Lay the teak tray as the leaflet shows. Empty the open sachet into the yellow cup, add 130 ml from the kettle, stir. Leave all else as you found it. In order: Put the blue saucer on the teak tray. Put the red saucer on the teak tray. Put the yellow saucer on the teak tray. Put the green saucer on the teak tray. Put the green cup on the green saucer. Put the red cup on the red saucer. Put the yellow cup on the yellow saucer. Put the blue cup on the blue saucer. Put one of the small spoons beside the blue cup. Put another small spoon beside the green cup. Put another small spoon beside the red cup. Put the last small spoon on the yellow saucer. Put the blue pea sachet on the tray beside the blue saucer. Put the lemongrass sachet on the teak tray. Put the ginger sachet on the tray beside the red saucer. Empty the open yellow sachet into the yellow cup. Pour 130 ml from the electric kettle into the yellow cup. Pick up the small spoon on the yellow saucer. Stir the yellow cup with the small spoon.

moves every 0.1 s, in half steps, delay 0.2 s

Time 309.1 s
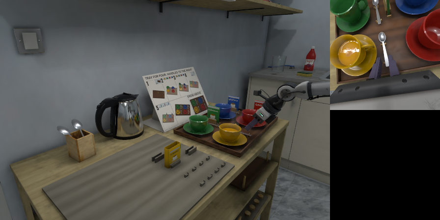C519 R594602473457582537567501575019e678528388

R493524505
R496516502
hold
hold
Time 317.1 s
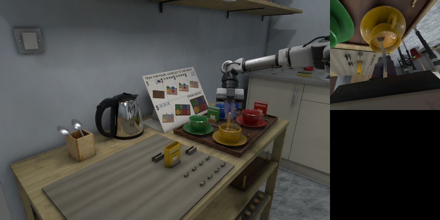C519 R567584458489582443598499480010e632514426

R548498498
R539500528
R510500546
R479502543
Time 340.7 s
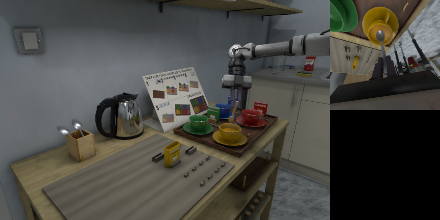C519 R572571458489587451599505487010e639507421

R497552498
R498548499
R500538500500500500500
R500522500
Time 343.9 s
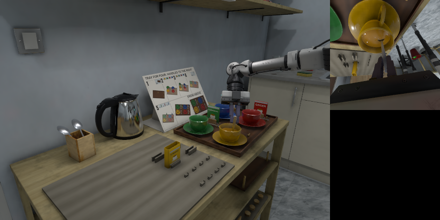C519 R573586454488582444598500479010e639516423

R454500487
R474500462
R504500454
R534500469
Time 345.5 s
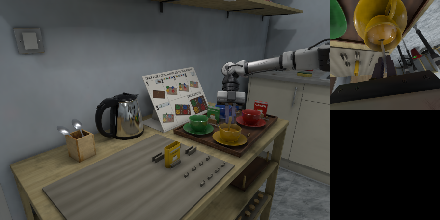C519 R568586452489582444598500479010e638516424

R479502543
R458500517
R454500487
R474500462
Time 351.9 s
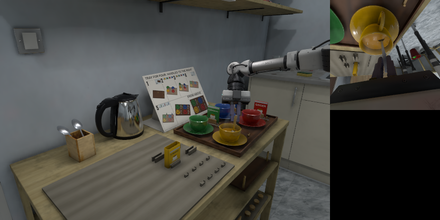C519 R573586457488582444598500479010e637517424

R474500462
R505500452
R534500469
R549498496
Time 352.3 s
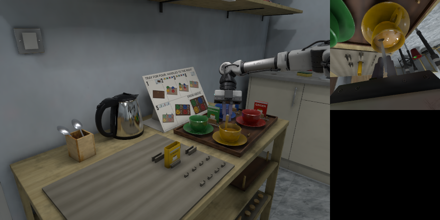C519 R565586456489582444598499480010e633517426

R537500528
R513500545
R477500540
R456500520
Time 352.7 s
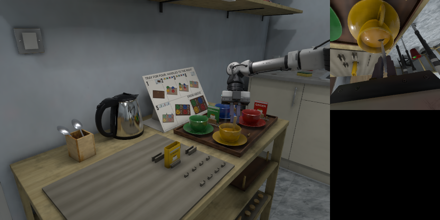C519 R573586454488582444598500479010e639516423

R456500488
R474500462
R507500453
R534500466
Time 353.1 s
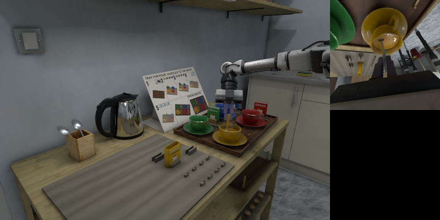C519 R566586458489582443598499480010e632517426

R547500499
R539500528
R511500544
R479500543
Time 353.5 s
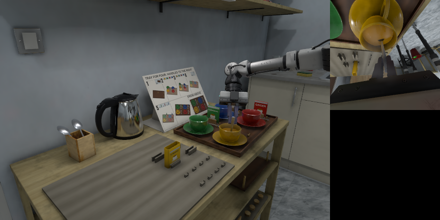C519 R571586452488582444598500479010e639516423

R457500519
R453500489
R480500467
R510498467
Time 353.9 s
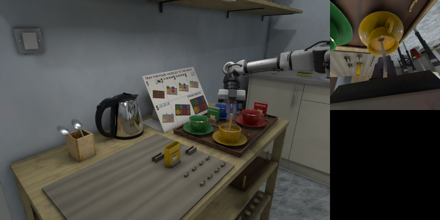C519 R569586460489582443598499479010e633518426

R522500485
R518498506
R507488511
R503478506
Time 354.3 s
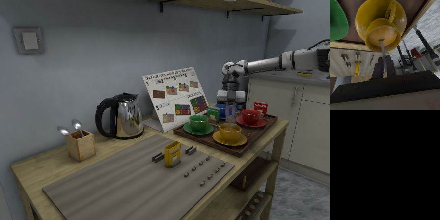C519 R568586454488582444598500479010e636516424

R500470500
R501470498
R500468500
R502468501
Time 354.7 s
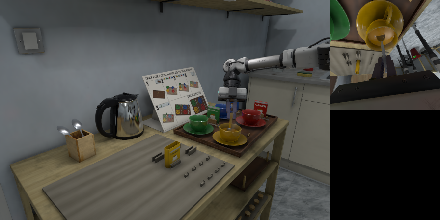C519 R569582456488582444598500479010e636515424

R500468500
R500470500
R500470500
R500472500
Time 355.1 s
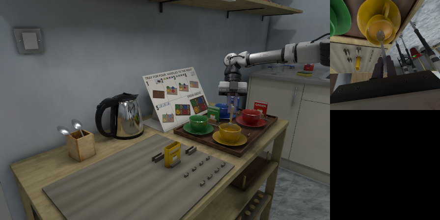C519 R569576456488582444598500479010e636511424

R500482500
hold
hold
hold
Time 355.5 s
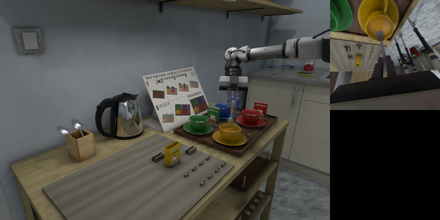C519 R569570456488582444598500479010e636509423

hold
hold
hold
R510484503507494500500
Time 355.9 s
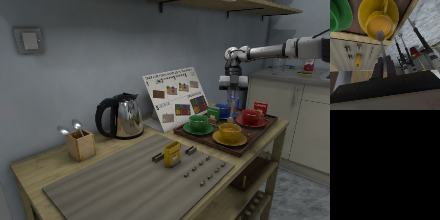C519 R569570456488582444598500479010e636509423

R521468508517486498500
R536452514531474499500
R548446521540466498500
R552448526545462498500
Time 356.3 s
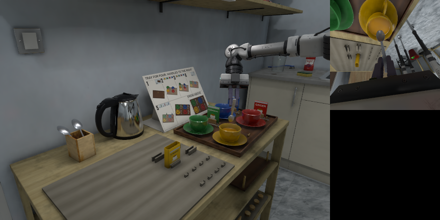C519 R571567457491585448599500484010e637506422

R555456525546460501500
R552472526546460504500e563482451
R552484526546462508500e575512451
R549496527544462512500
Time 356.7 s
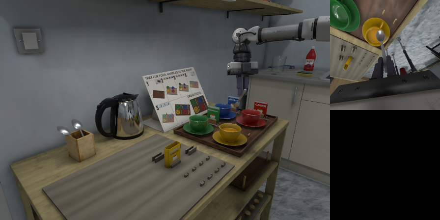C519 R581557461501597474600501510010e645494414

R548504526543462514500
R544526523543462518500
R542550522539462520500
R539580520534466522500
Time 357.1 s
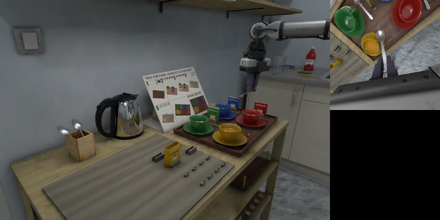C519 R591556467497600506593501537010e660497403

R531598518529470522500
R527610513526474520500
R525612512524476519500
R524608510522478518500
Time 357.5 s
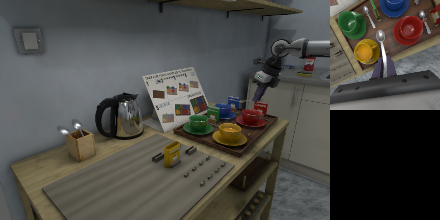C519 R599570471479594527581502558010e675513391

R522598510519480516500
R517576507515486511500
R511552504509490508500
R506526501
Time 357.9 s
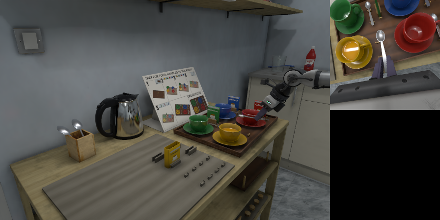C519 R604592473462585536570501571010e681534381

R503508499502498501500
hold
hold
hold
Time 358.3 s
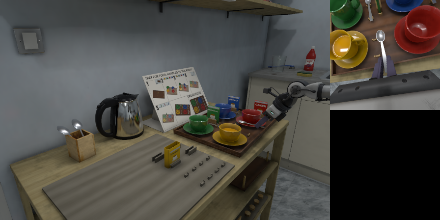C519 R605599473458582538567500574010e682540378

hold
hold
R483506502
R463512504
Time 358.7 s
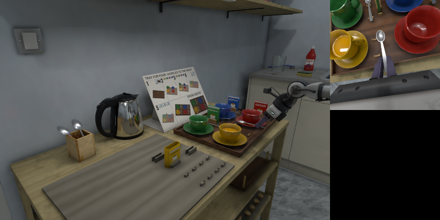C519 R605599473458582538567500574010e682540378

R447522504
R444526504500498500500
R455532506
R472532509
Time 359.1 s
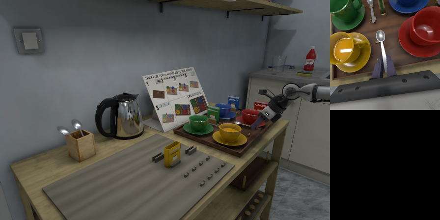C519 R599601474458582538567500574010e680541382

R489530507
R496524502
R500514500
hold
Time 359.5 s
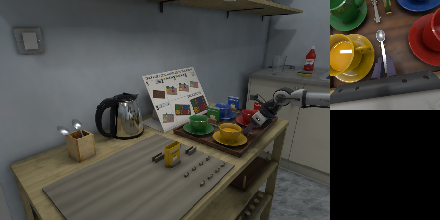C519 R592607475457582537566500575010e676545386

hold
R500502500500500500500
hold
hold
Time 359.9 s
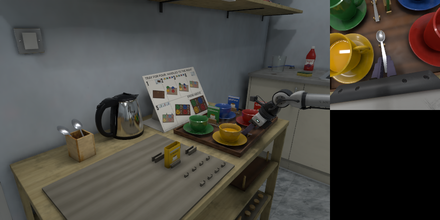C519 R592608475458582538566500575010e676545386

hold
R500500500
hold
hold
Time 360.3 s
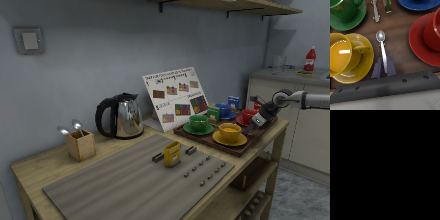C519 R592608475458582538566499575010e676545386

hold
R500500500500500500510
R500500500500500500508
hold
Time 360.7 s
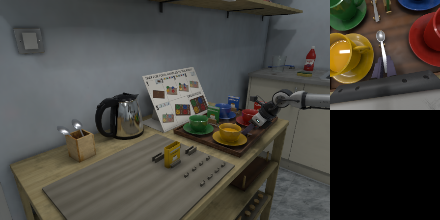C519 R592608475458582538566500575010e676545386

hold
hold
hold
hold
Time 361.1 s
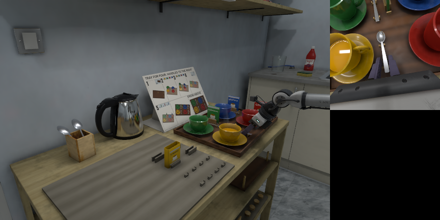C519 R592608475458582538566500575018e676545386

hold
hold
hold
hold
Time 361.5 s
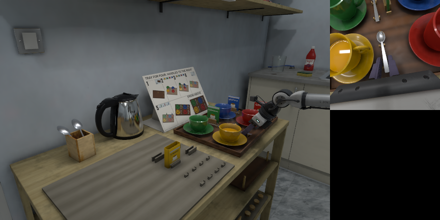C519 R592608475458582538566500575018e676545386

R498500499
hold
hold
hold
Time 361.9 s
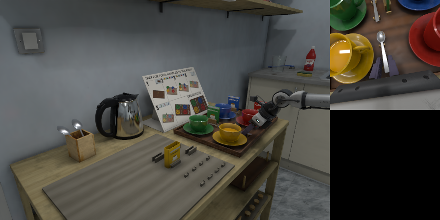C519 R592608475458582538566500575018e676545386

R504490498
R506474497499500502522
R508450493
R510432492
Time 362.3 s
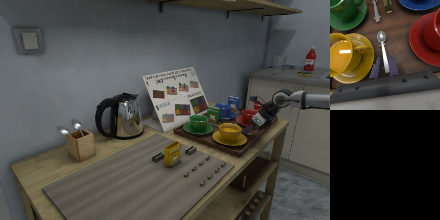C519 R592608475457582538566500575018e677545386

R512416488
R514408487
R513412486
R512424488
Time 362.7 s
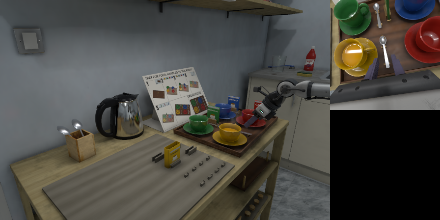C519 R594595474457582538566500575040e679538384

R508442491
R505460496
R504480498
hold
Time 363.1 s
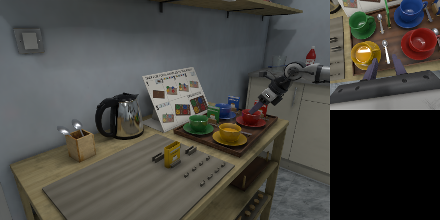C519 R597579471457582538566500575040e682530381

hold
hold
hold
hold
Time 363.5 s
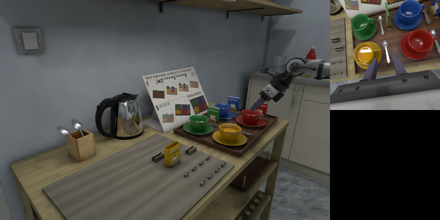C519 R597576471457582538566500575040e682528381

hold
hold
hold
hold
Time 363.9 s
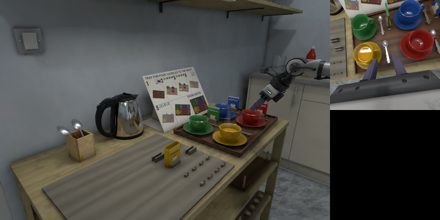C519 R597576471457582538566500575040e682528381

hold
hold
hold
hold
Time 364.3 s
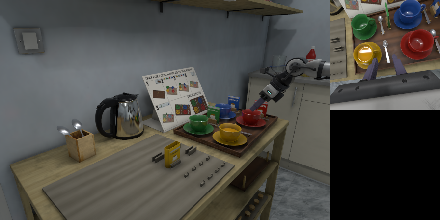C519 R597576471457582538566500575040e682528381

hold
hold
hold
